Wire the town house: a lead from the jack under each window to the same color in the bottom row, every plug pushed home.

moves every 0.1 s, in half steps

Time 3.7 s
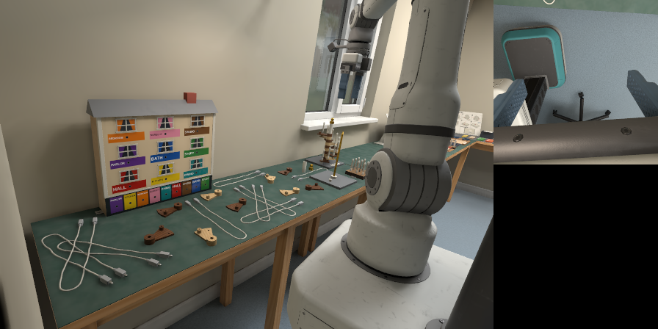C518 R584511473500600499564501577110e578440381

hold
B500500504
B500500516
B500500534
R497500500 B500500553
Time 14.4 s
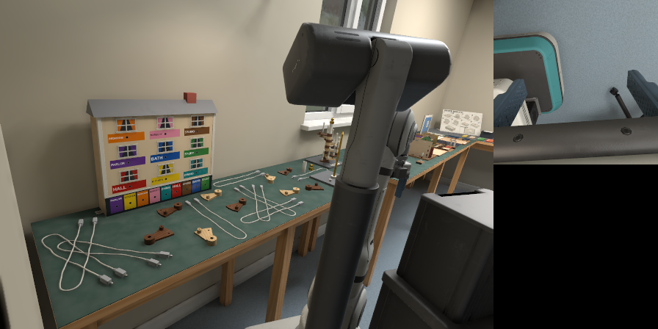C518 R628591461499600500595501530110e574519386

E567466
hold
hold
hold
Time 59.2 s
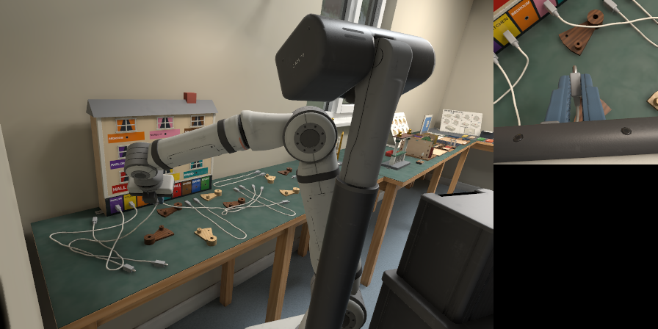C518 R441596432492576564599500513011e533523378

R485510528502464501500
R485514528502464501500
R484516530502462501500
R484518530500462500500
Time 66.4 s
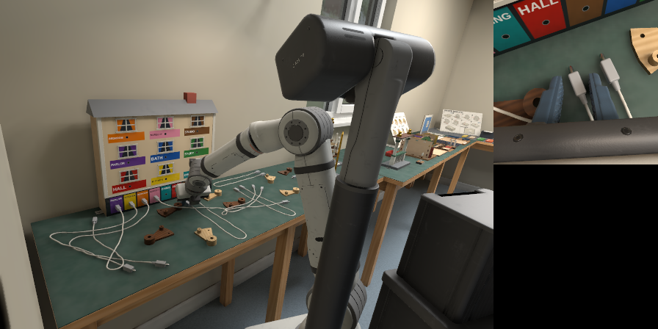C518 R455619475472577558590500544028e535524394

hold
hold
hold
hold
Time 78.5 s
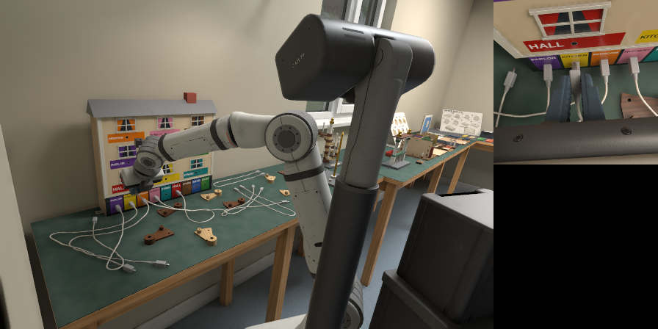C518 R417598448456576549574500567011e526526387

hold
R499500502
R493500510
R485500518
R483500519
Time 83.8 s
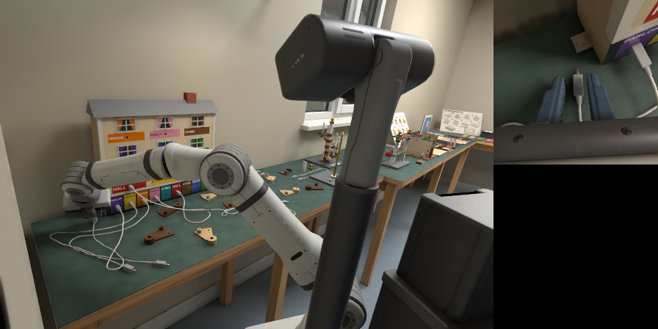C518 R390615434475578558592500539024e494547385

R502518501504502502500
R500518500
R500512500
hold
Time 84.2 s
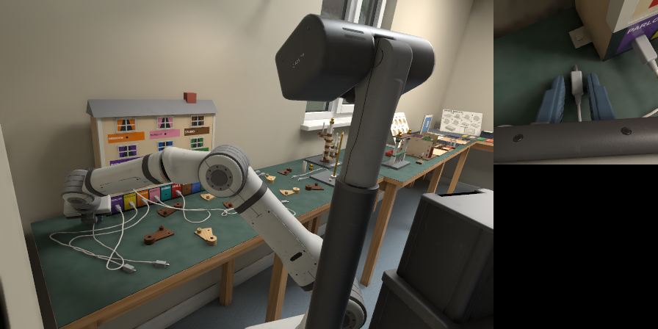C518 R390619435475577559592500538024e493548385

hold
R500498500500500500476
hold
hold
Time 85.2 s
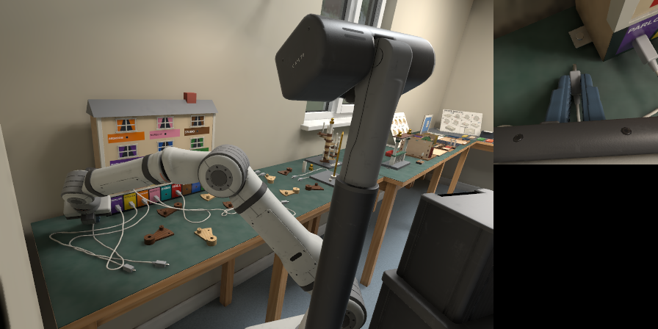C518 R390619435475577559592500538011e493548385

R506456487
R507430485500496500500
R506416487500492500500
R506402487500490500500
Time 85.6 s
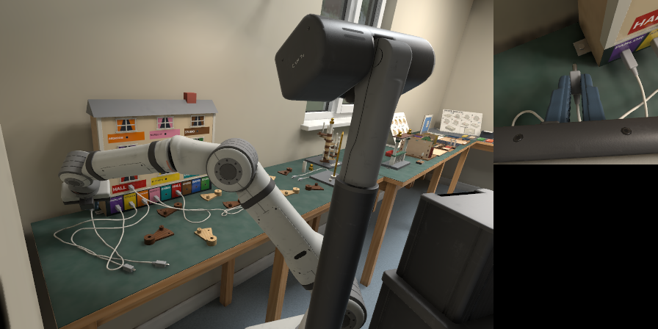C518 R391603432473577558591500542011e497544383

R503394488502490501500
R502390490502488501500
R506390492500488500500
R515392496500488500500
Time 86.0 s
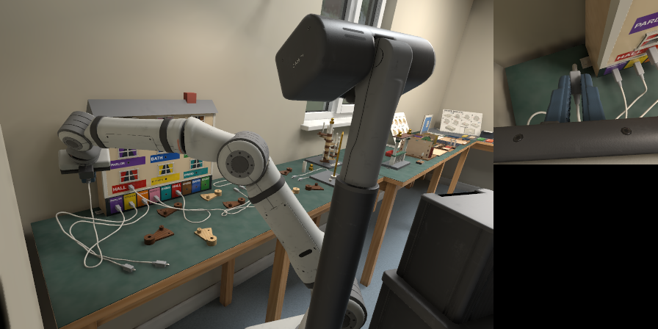C518 R392579429467576556587500550011e502539382

R526400501500488500500
R552414510502486501500
R575434518502486501500
R591468526500486500500
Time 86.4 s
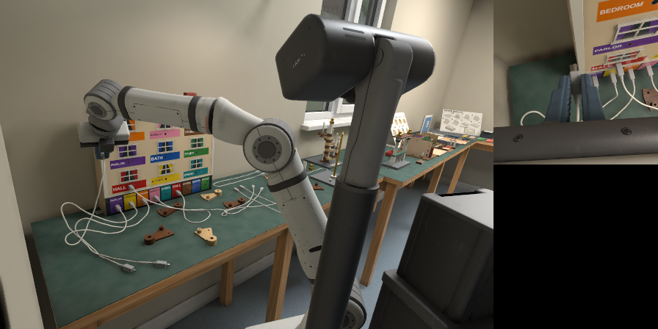C518 R404563432461576553581501559011e515531382

R593504527500486500500
R586536532501488498500
R568554533501490498500
R534556542501492498500
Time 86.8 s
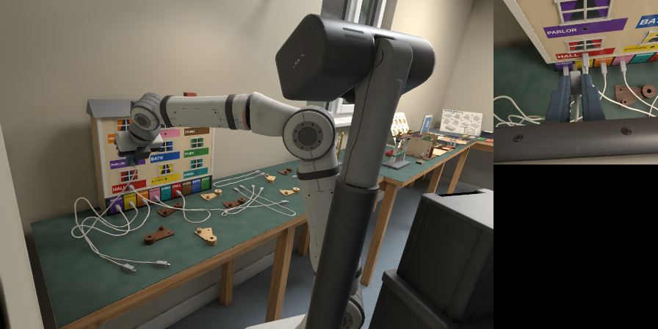C518 R421571439457576549575500566011e534523381

R504540546500494500500
R483526543
R478514534
R485506519
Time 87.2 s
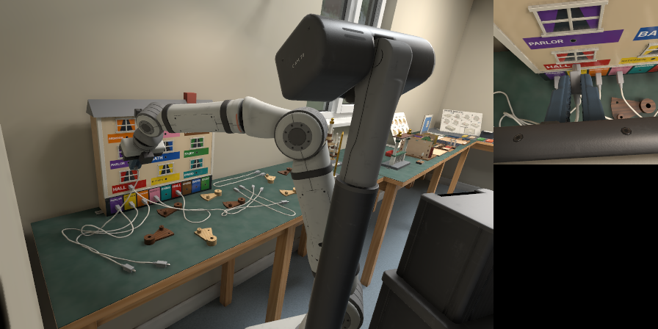C518 R418576448456576548574500567011e531524385

hold
hold
hold
R490500507
R484498517
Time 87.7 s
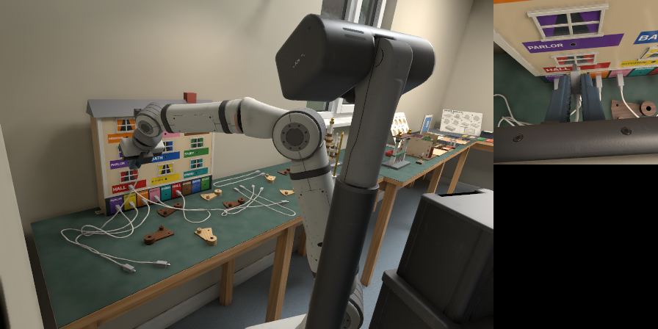C518 R417576448456575548574500567011e529525386

R482500520
R486498516
R488500512
R489498510
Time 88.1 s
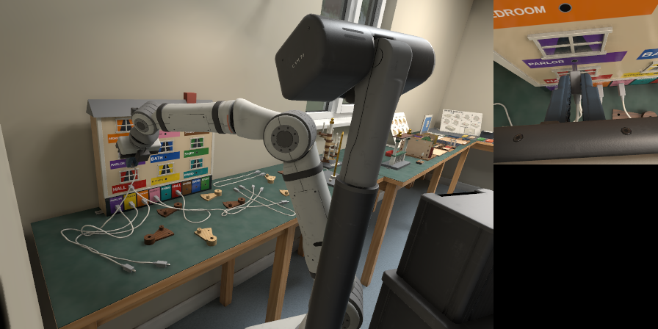C518 R414576452456576548574500567011e526527388

R488500512
R488500512
R486500516
R484500515
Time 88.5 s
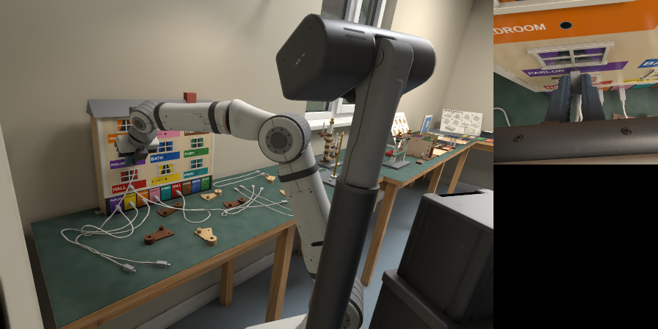C518 R412576454457576548574500567011e523528390

R488500512
hold
hold
R493498506
R498498499
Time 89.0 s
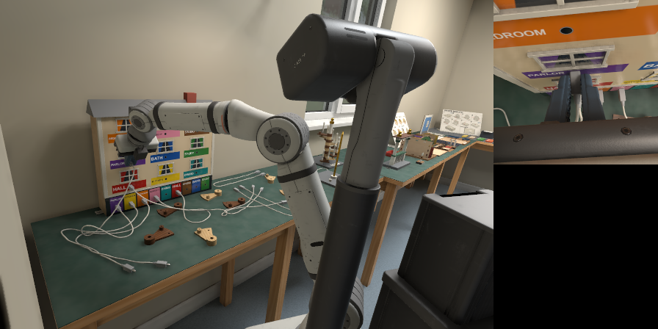C518 R412576454457577548574500567011e523528390

hold
R498498499501500503513
hold
hold
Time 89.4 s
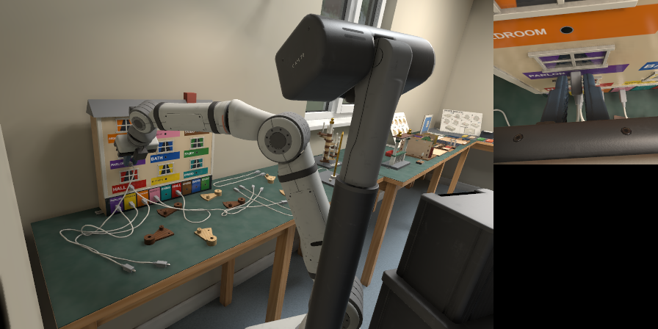C518 R411576454456576548574500567020e523528390

hold
R503496497
R512484488
R522470479500506500500
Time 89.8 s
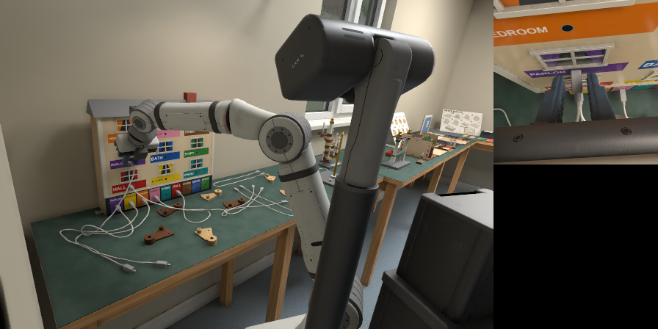C518 R412575453456576548574500567024e524527389

R530464472498516499500
R534468469497526497500
R534474467497534497500
R534480467496538498500
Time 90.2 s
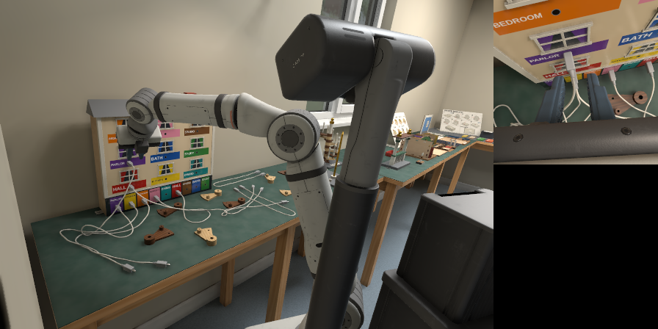C518 R419568447466577554585500553024e527525385

R533494465496538498500
R533508460495536498500
R530520457495536498500
R530524459494536499500
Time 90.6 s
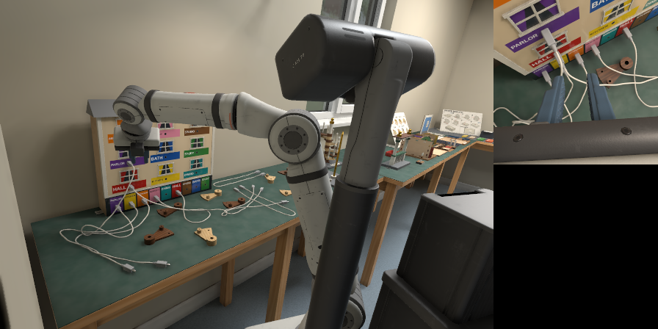C518 R426569438483579559596500527024e527525381

R529528456494536499500
R530528457494538499500
R530530457495538498500
R529528456494536499500
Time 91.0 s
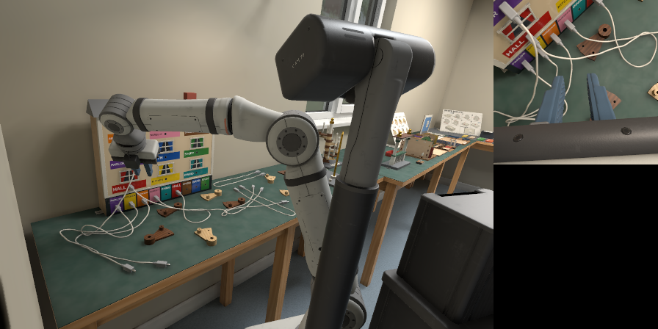C518 R433575429500581558600500500024e525526379

R529528454496536500500
R529526454496536500500
R529528454493536501500
R529528454493536501500
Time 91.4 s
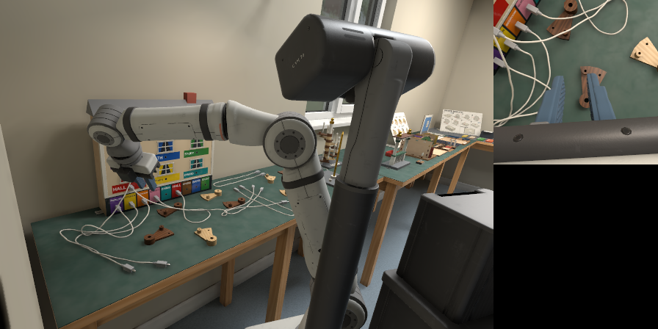C518 R439581419515584553596500473024e524526377

R529528454495538502500
R528528453495538502500
R528528453495536502500
R528528453495536502500
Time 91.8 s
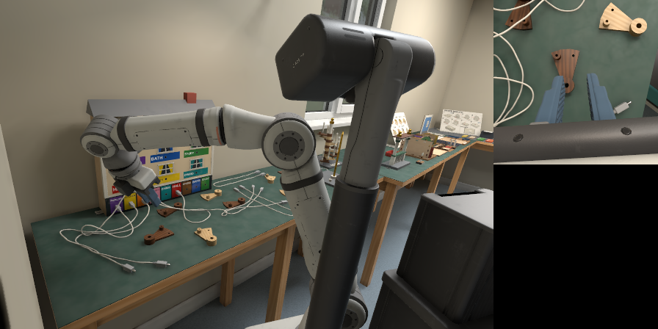C518 R446587409527586544585500448024e523527376

R528526453495536502500
R526528452497536503500
R526528452497538503500
R524530456496538505500
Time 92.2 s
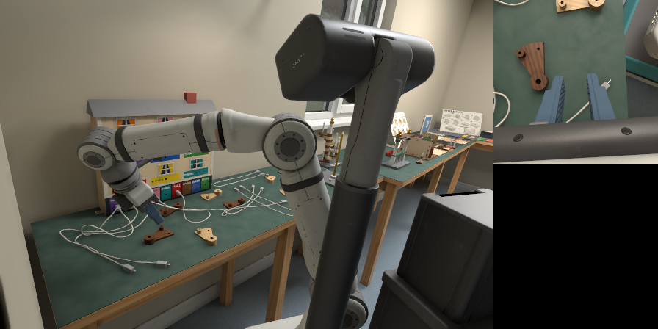C518 R452593399536587533567500426024e523527374

R521534463496536505500
R516538470496536505500
R510542478496536505500
R507544485497532503500
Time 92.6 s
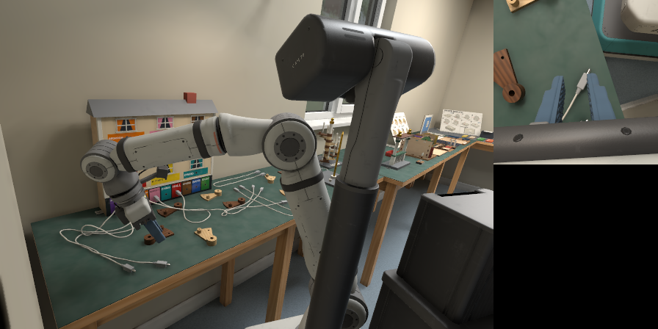C518 R455601392541589521545500411024e522527375

R503536493498524504500
R502526496498518504500
R501510498
hold
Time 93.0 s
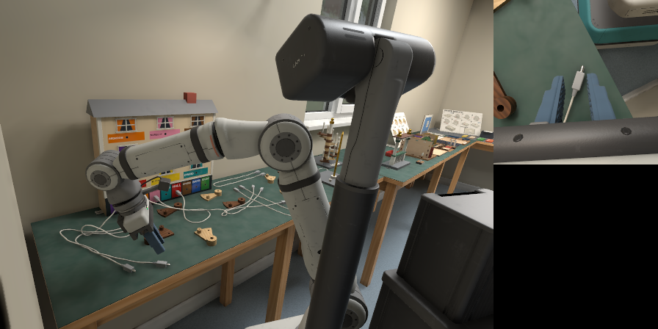C518 R456607391541590514532500405024e521527376

R500500500
hold
R500500500501500498504
R502506501502502495500
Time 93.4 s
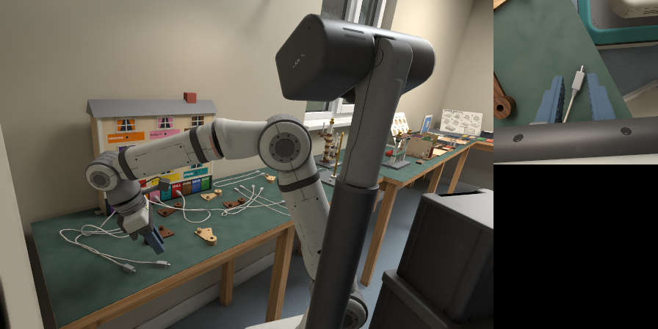C518 R456607391542590514532500405028e521528376

R502514501503502488500
R502522501506504483500
R503528499508506477500
R503530499506506476500
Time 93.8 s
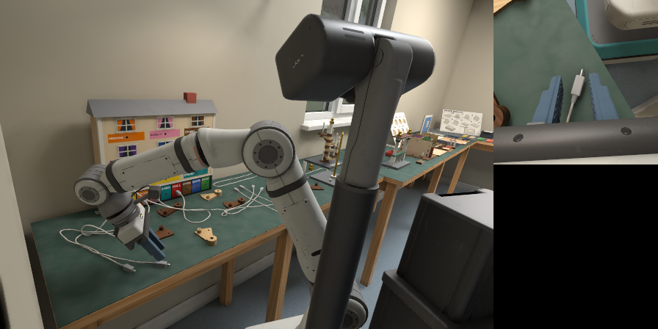C518 R456612391555582516529500404028e514531376

R503528499505504480500
R502522501503502488500
R502520501502502495500
R502520501502502496500
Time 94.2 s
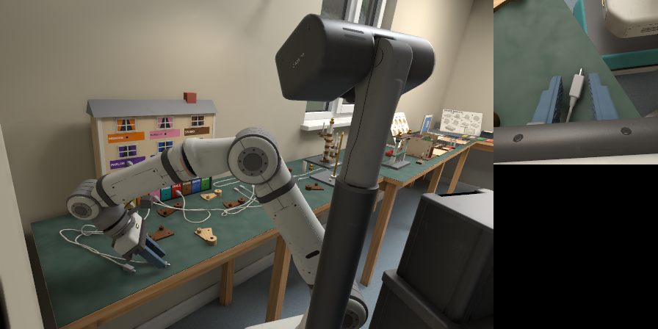C518 R457617391562577517527500404028e507535376

R500518500
hold
R500502500
R500502500500500500472
hold
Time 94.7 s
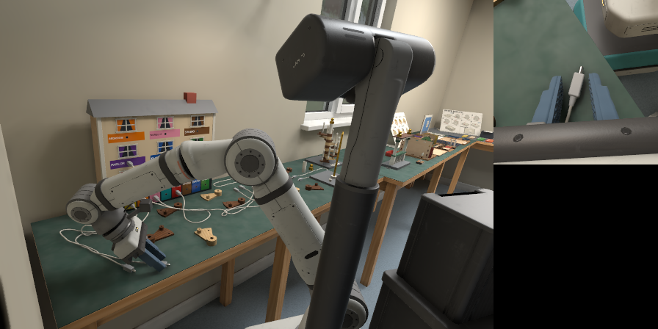C518 R457619391562576517527500404028e506536376

hold
hold
hold
hold
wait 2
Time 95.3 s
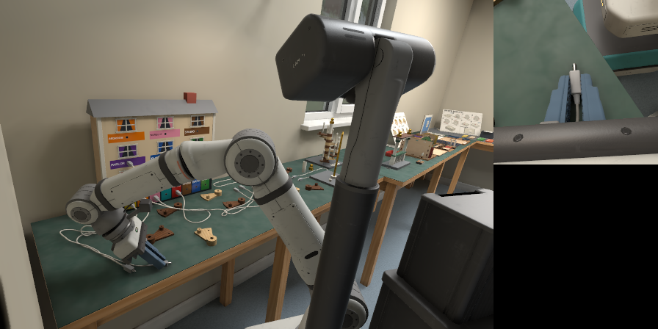C518 R457619391562576517526500404011e506536376

R493482501499498502500
R484464502499494506500
R479460508497488512500
R477466516494480517500
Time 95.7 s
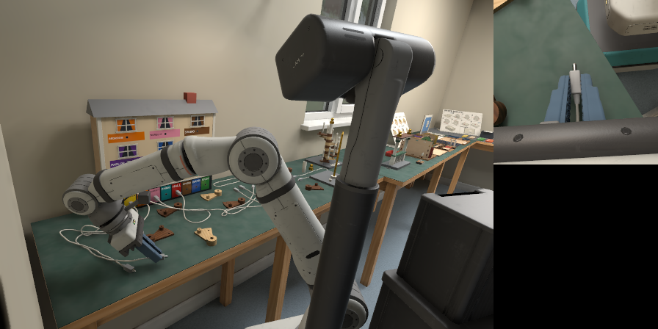C518 R454613391558579519531500405011e508535376

R479468523493474516500
R483464523493468515500
R490458522496466509500
R497448521500464504500
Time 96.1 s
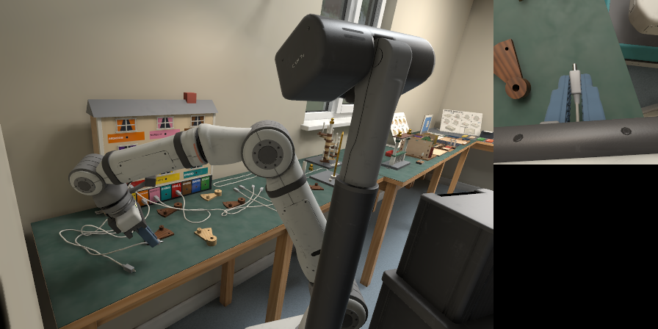C518 R450605396544586526551500414011e514531375

R498444519502464501500
R499442517501464498500
R499444517501462498500
R501444518503462499500
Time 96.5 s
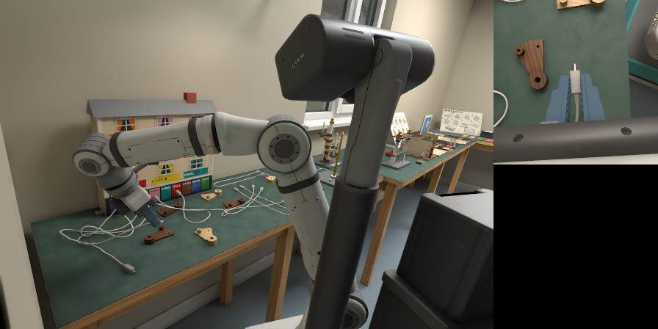C518 R450593400535586537573500432011e521527374

R501442518503464499500
R498444519501464498500
R496444518501464498500
R495446520503464499500
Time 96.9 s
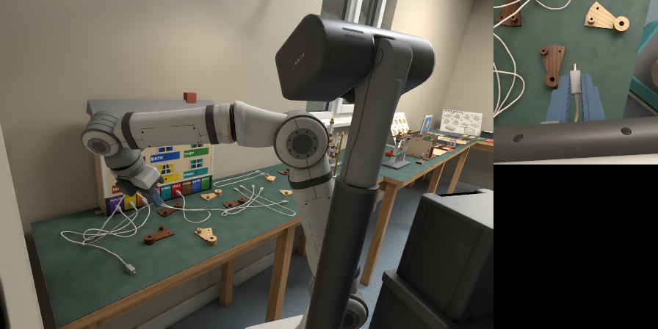C518 R449581404524585546589500454011e528524374

R493448521503464499500
R491452525503464499500
R489456526503464499500
R485458528504462500500
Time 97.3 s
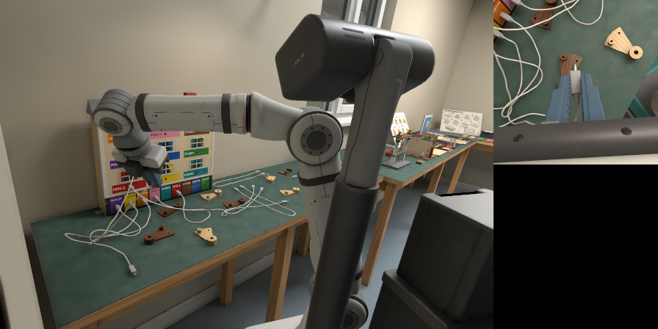C518 R447570409511584553598499480011e534522374

R483462532504464500500
R481464533504464500500
R478468534506464501500
R475472537506464501500
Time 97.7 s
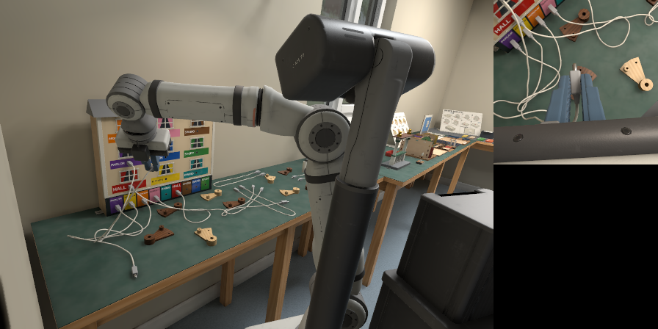C518 R443563416496582556600500508011e538521375

R473476540505464502500
R470476541505464502500
R470478543507464503500
R465482543507464503500
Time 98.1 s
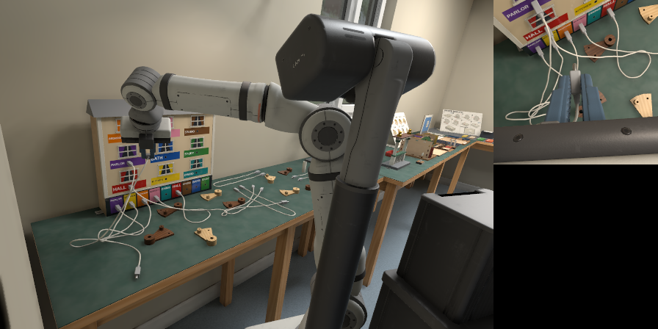C518 R436558425479580556594500534011e540521376

R467482544507464503500
R465484543505464502500
R461486548505466502500
R456490553505470502500
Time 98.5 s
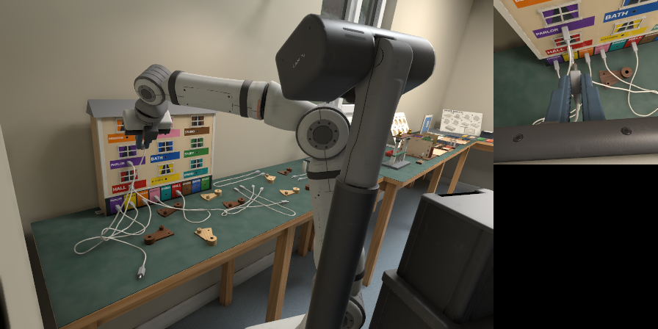C518 R428555435463577552582500558011e539521379

R456496553505478502500
R459502547504486502500
R463506538501492503500
R473506532
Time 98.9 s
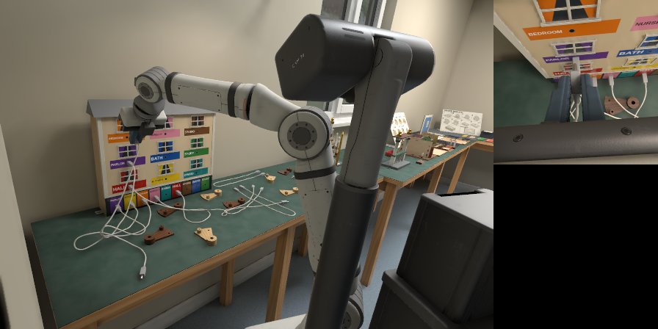C518 R420555445456576549574500567011e532524384

R485502518
R495500506
hold
hold
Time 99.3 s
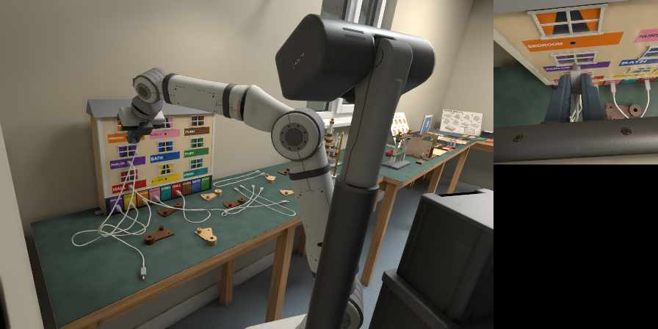C518 R418555448456575548574500567011e530525386

hold
R491500509
R484500517499500497500
R480500520
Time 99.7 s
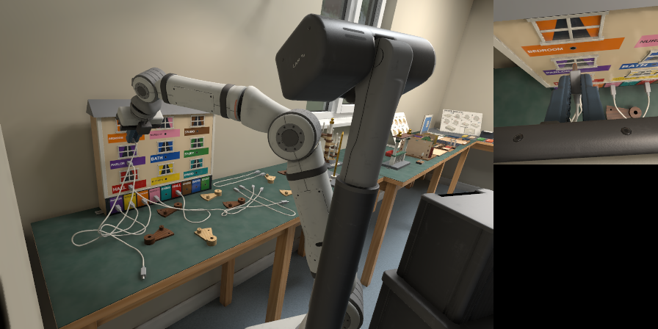C518 R416555450456576548574500567011e527526387

R484500515
R488500512
R490500513
R490498513
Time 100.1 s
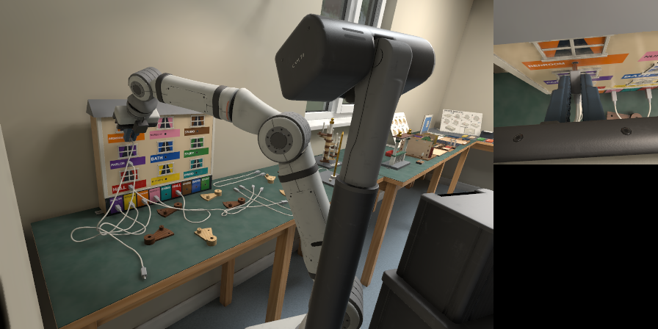C518 R413555453456576548574500567011e523528389

R490498513
R486500516
R484500517
R487500514
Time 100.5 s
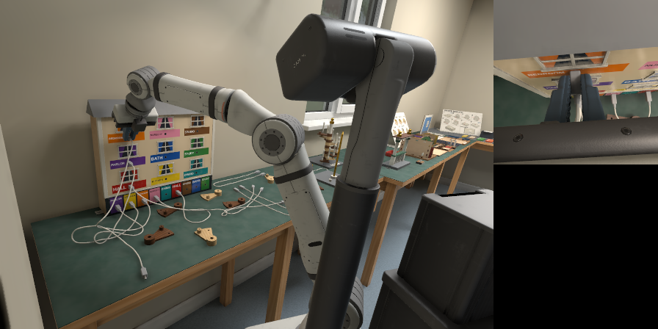C518 R411555454457577547574500567011e520530391

hold
hold
hold
R493498506
R497498501
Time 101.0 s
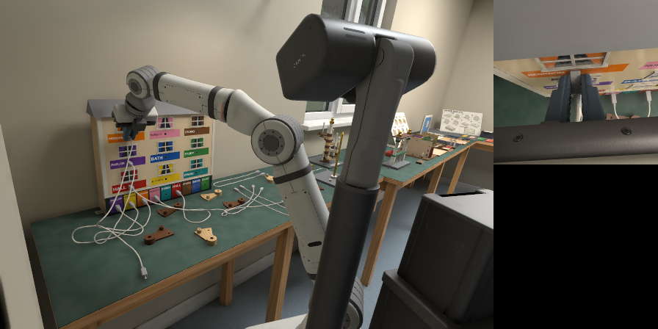C518 R411555454458577547574500567011e520530391

R498498499
R498498499503500503513
hold
hold
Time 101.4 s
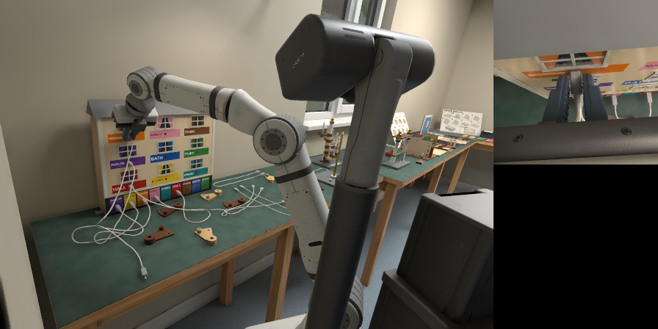C518 R411555454456576548574500567019e521529390

R500498500
hold
hold
R503498499
R509486489
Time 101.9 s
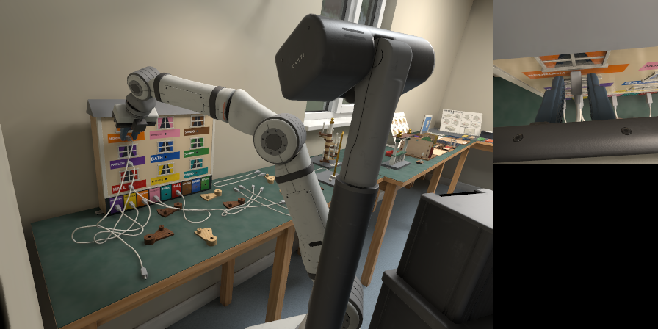C518 R411555454456576548574500567024e521529390

R521470477
R536456464498500499500
R549456460496500498500
R564480489497500497500
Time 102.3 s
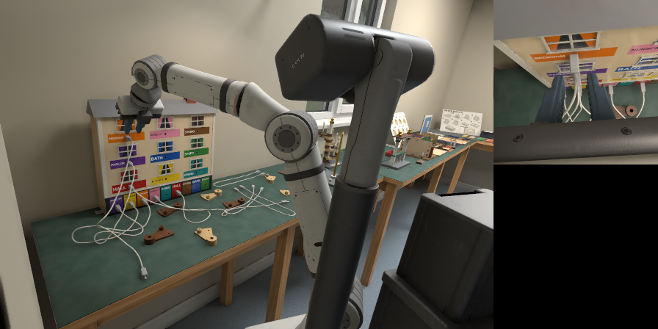C518 R418547448456577547574500567024e528525386

R576510526497500497500
R577530552
R573536561
R570540564
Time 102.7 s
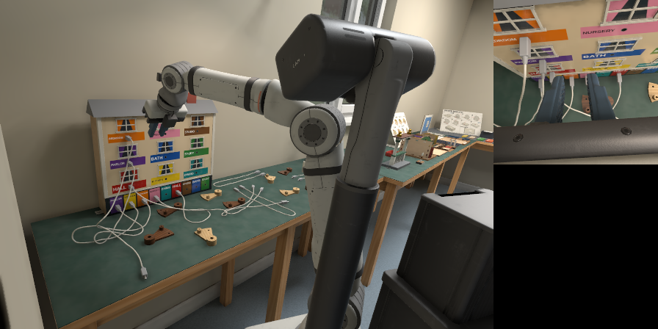C518 R435552457457578546574500567024e540521385

R570542564499500497500
R571542562497500497500
R571544562
R569544562497502497500
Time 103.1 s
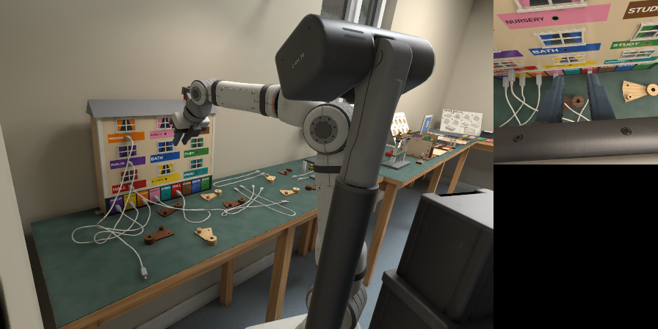C518 R450561471458579545574501568024e547520386

R570546560495502496500
R569548562496502494500
R569548562496502494500
R568550559494500495500
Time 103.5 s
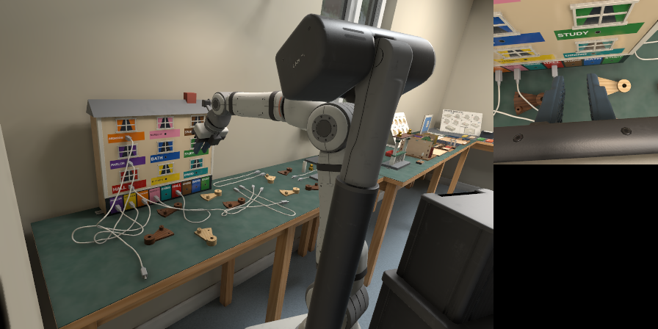C518 R465571484461582543575500567024e549520388

R570550560494500495500
R570550560494502493500
R568550559494502493500
R567552561494502493500
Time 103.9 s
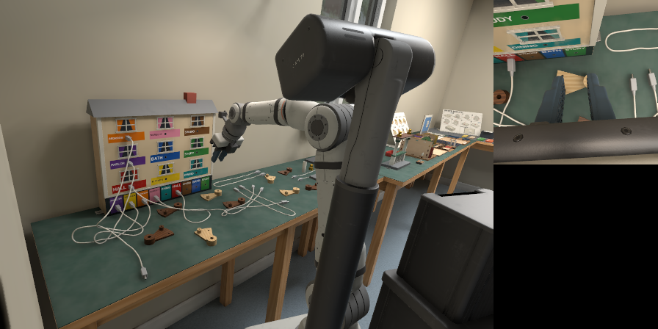C518 R480582497465585539575501566024e549522395

R570550560494502493500
R568552559494502493500
R565554556494502495500
R552562545495502496500
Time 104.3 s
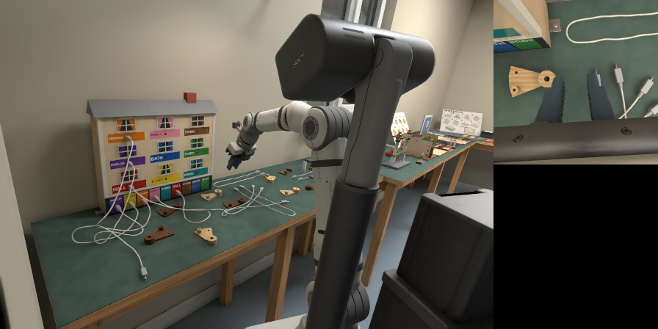C518 R494594509469588535576501566024e549524405

R536564532495502496500
R519556515
R508544506499500497500
R500524500
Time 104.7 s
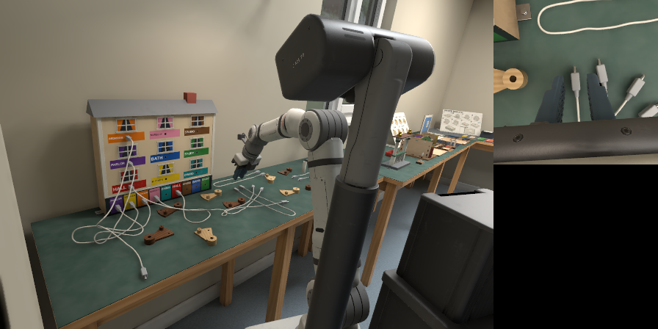C518 R500606514471590533576500565024e549527411

hold
hold
R501498498
hold
hold
